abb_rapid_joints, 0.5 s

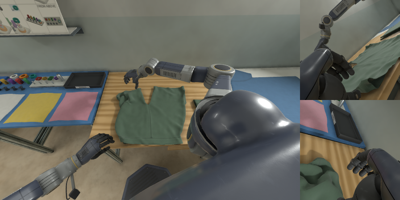R joints 58 79 -96 84 77 -36 4, 606 -240 263, 16 7 -98, 89 41 17, 60, tips 15 9 124, 21 84 125, 4 84 125, -12 85 121, -28 87 109. L joints 60 74 -140 101 28 34 22, 344 37 198, 13 -66 -74, -16 72 -67, 31, tips 15 -24 124, 21 -70 125, 4 -70 125, -12 -70 122, -28 -72 109. Torso joints 574. Base. Head -34 52. Camera 96 -43 769, 51 -35 -78, -56 -83 0
T_ROB_R: MoveAbsJ [57.9,79.3,-95.8,84.2,76.6,-36.3,4.4], vmax, fine, tool0;
T_ROB_R: g_MoveTo 59.8;
T_ROB_R: Set_thumb [15.1,9.4,124.2];
T_ROB_R: Set_index [21.2,84.0,125.2];
T_ROB_R: Set_middle [4.1,84.4,125.0];
T_ROB_R: Set_ring [-12.4,84.6,121.4];
T_ROB_R: Set_little [-27.7,87.0,108.8];
T_ROB_L: MoveAbsJ [59.7,74.4,-139.7,101.3,27.6,34.1,22.3], vmax, fine, tool0;
T_ROB_L: g_MoveTo 30.8;
T_ROB_L: Set_thumb [15.4,-23.9,124.3];
T_ROB_L: Set_index [20.7,-69.7,125.0];
T_ROB_L: Set_middle [4.1,-69.7,125.2];
T_ROB_L: Set_ring [-12.2,-69.7,121.8];
T_ROB_L: Set_little [-27.5,-72.0,108.9];
Set_torso [573.9];
Set_base [0.0,0.0,0.0];
Set_head [-34.4,51.6];

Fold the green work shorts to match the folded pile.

T_ROB_R: MoveAbsJ [48.8,80.5,-95.2,78.0,78.8,-39.7,-1.8], vmax, fine, tool0;
T_ROB_R: g_MoveTo 45.7;
T_ROB_R: Set_thumb [15.2,16.9,124.3];
T_ROB_R: Set_index [21.2,75.9,125.3];
T_ROB_R: Set_middle [4.1,76.9,125.1];
T_ROB_R: Set_ring [-12.4,77.1,121.4];
T_ROB_R: Set_little [-27.6,78.5,108.9];
T_ROB_L: MoveAbsJ [52.2,78.3,-138.4,99.6,27.2,33.8,26.5], vmax, fine, tool0;
T_ROB_L: g_MoveTo 50.4;
T_ROB_L: Set_thumb [15.4,-13.9,124.3];
T_ROB_L: Set_index [20.7,-79.8,125.0];
T_ROB_L: Set_middle [4.1,-79.7,125.2];
T_ROB_L: Set_ring [-12.2,-79.7,121.8];
T_ROB_L: Set_little [-27.5,-81.9,109.0];
